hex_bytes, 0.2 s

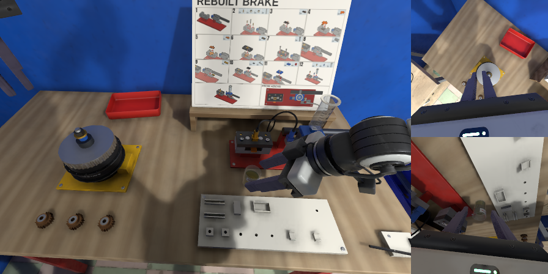R 134 425 254, -42 85 31, -59 0 -80, 70. L -343 195 304, -19 97 18, 70 1 71, 17. Base. Head 0 48. Camera 481, 0 74 67, 100 0 0

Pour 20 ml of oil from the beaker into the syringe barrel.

7FE80992980080080074D800800800800800800DEF800800800800800
